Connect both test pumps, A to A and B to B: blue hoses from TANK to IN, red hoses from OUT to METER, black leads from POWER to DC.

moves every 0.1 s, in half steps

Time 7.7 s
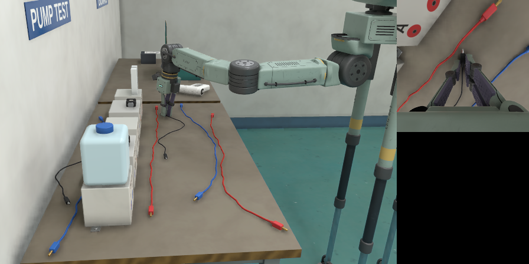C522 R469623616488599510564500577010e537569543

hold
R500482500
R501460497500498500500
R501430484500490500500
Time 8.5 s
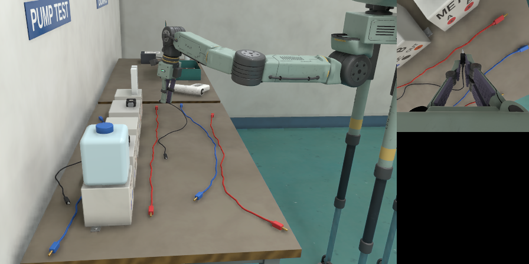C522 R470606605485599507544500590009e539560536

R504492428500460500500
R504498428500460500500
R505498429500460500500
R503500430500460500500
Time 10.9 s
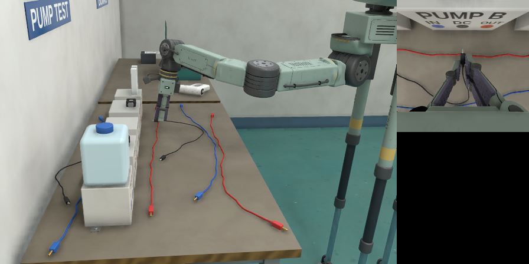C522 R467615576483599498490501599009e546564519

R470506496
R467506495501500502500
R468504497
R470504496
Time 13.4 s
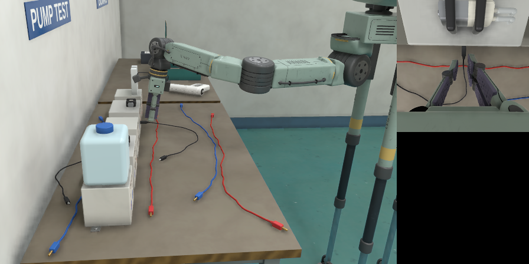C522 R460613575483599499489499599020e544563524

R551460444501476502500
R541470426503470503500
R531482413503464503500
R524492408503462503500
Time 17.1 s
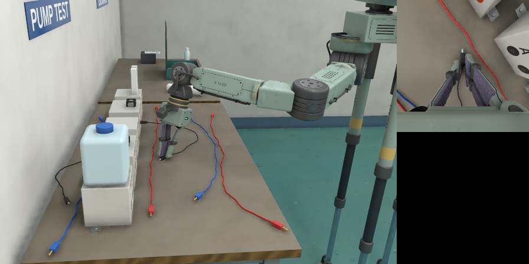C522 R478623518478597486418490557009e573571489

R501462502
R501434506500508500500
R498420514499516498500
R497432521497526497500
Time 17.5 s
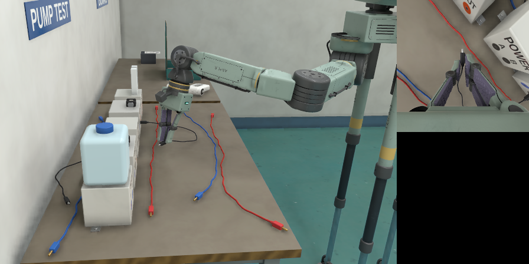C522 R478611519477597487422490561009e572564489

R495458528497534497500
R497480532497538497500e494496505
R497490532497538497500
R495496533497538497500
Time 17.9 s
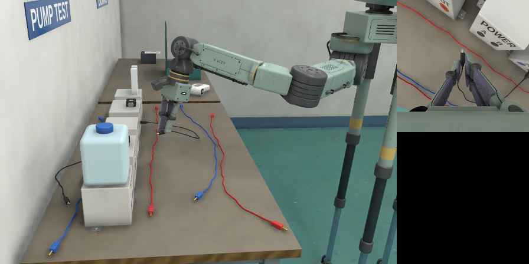C522 R477605526476597490442494581009e570562491

R494498531497538497500
R497498532497538499500
R497498532497538499500
R494500531496538500500
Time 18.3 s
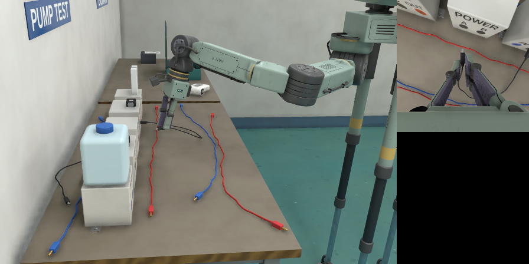C522 R476604533475597495466497594009e569561492

R493506532496538500500
R489522529496534500500
R487538524497530499500
R484544514498518501500
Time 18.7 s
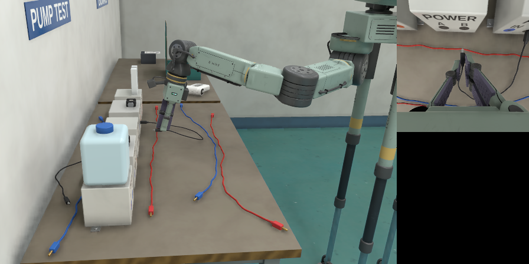C522 R474610538475597498489500599009e566563494

R486540504
R493524499500500500500
hold
hold
hold
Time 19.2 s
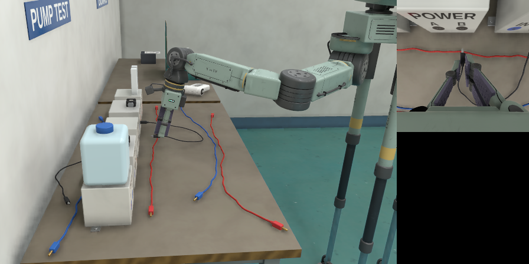C522 R472614538475597498490500600009e565566495

R488502499
R479504497
R472506495
R470506496
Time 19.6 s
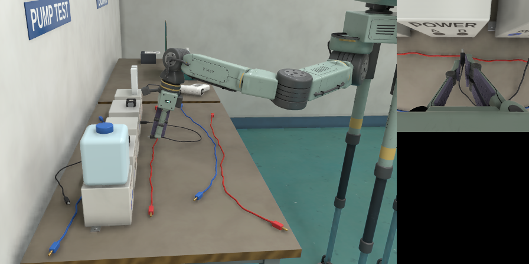C522 R469615538475597498490500599009e563566497

R470504496
R470504496
R474502496499500503500
R479500498
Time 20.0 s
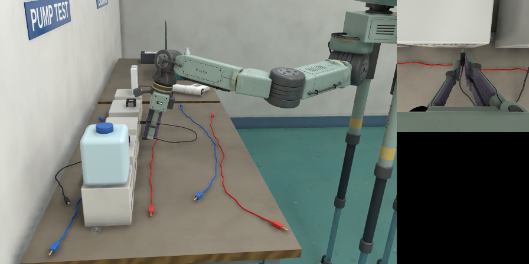C522 R463616537475597498490500599009e560566501

R488500499
hold
hold
R495500498
R493500499
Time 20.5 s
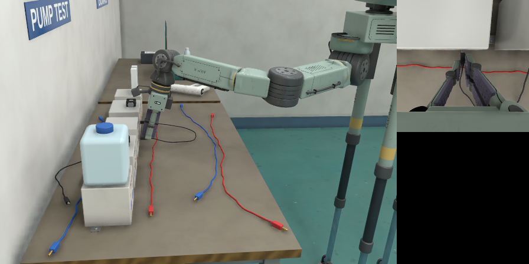C522 R462616537475597498490500600009e559565501

hold
hold
R500500500500500500500
hold
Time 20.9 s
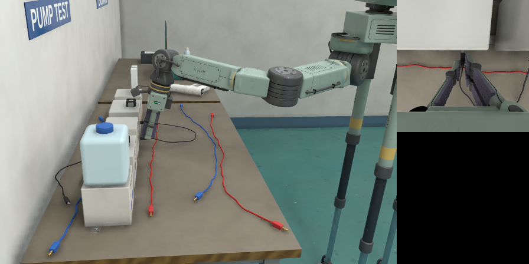C522 R461616537475597498490500600009e559565502

hold
hold
R500502500500500500511
hold
hold
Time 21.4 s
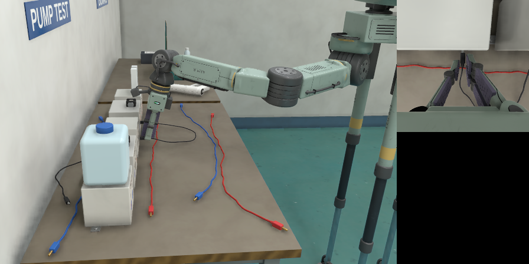C522 R461616537475597498490500600014e559565502

R500500500
R500498500
R509490500499500503500
R520478500500498504500
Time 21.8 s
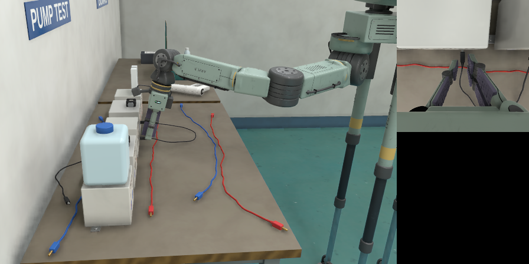C522 R462615537474597497490500600020e559565501

R535464486501490506500
R547458468504480509500
R538466449504472514500
R525480438503466516500
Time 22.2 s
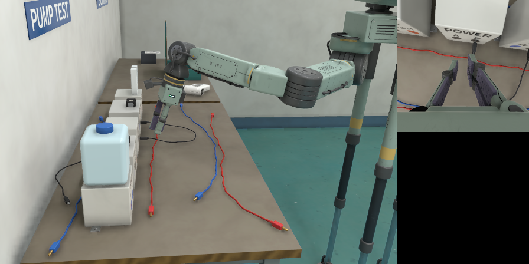C522 R470607530467594495475497597020e568563492

R512492435502464514500
R507498438502464514500
R506500436500464515500
R506500436499466516500
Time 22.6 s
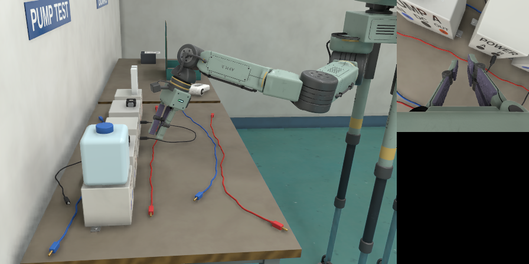C522 R472607516459590486452492587020e576564487

R505500434499464516500
R505498438499464516500
R507498438496464515500
R507498438493464514500
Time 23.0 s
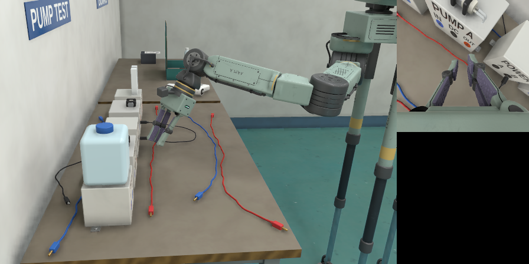C522 R473606503454585473432487572020e582565483

R506500436493464514500
R506500436493464514500
R507500438493464514500
R507498438491464515500
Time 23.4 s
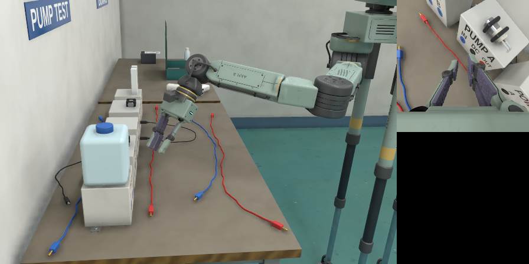C522 R474606490455579458417482553020e585566482

R507498438491464513500
R507498438490464511500
R507498438490464511500
R508498439488464512500
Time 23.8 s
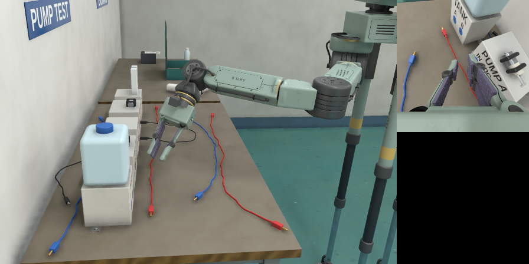C522 R476606477461571442408477532020e584567482

R508498439487464510500
R508498441488464508500
R508500439488464508500
R507502438486464508500
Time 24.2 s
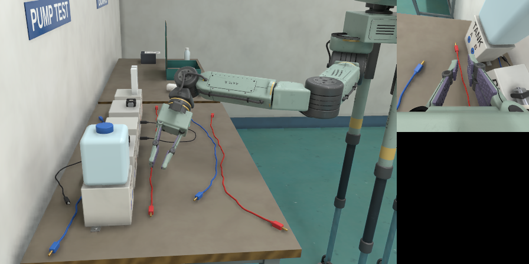C522 R477606466472565429404473513020e581567484

R506510436485464507500e471488518
R502518437487466506500e463476521
R498524448491476504500e469478519
R493530466e482498513
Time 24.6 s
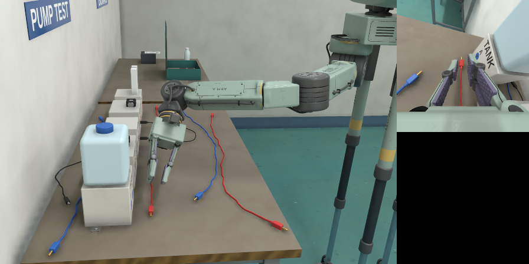C522 R477610452488557419405469492020e574565488

R494522483498498501500e492504506
hold
hold
hold
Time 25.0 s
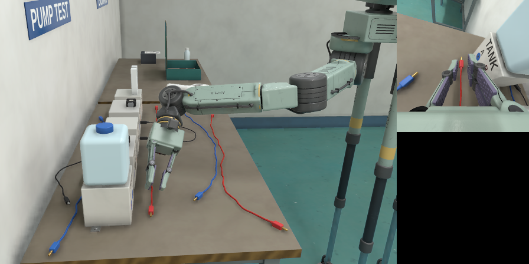C522 R477612451488557419405469492020e573565489

hold
hold
R498510495
R497522488
R495536480
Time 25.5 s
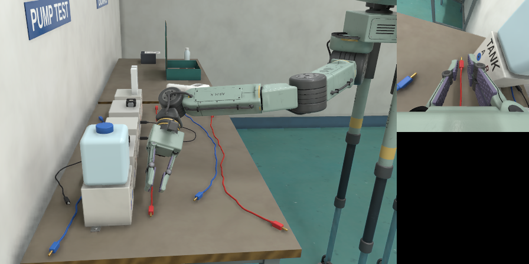C522 R476614450488557419405469492020e572566489

R494540477500502500500
R493536479
R493528485
hold
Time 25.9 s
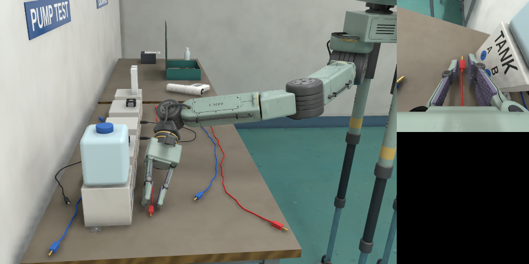C522 R475621446488557419405469493020e571570491

hold
R500500500
R500500500500500500480
hold
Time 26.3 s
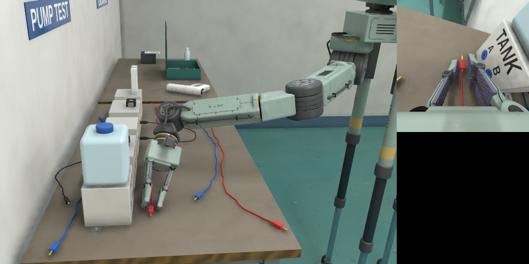C522 R475622446488557419405469493020e571571491

hold
hold
hold
hold
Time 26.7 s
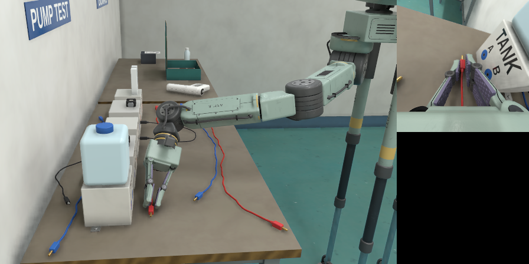C522 R475622446488557419405469493011e571570491

hold
hold
hold
hold
R500482500
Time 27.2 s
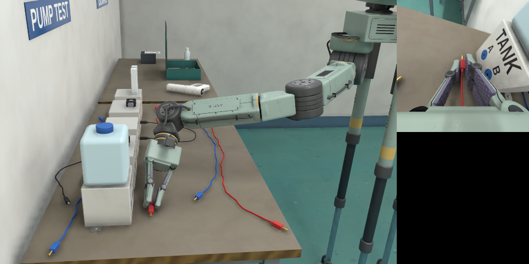C522 R475622446488557419405469493011e571570491

R501462502
R500434509502508499500
R500422520501516497500
R503434530499526494500
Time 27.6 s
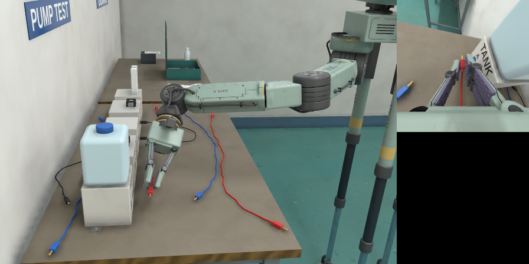C522 R475608449482557420405470500011e574564488

R503460540498534492500
R502484543498538492500
R501494546499538494500
R501500546498538492500
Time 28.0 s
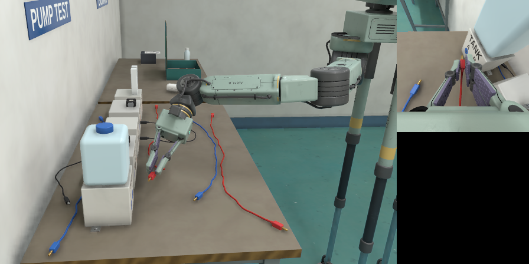C522 R475605458465558426407475526011e583559483

R501500546498538492500
R502502548497538493500
R504502547498538495500e537486485
R504502547497538493500
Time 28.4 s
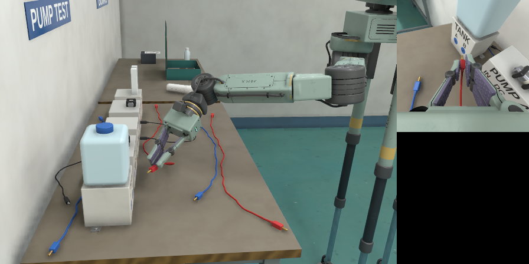C522 R476605467449558437416481551011e591557479

R503500545497538493500
R502500548495538494500
R503500545496538495500
R504500547496538495500
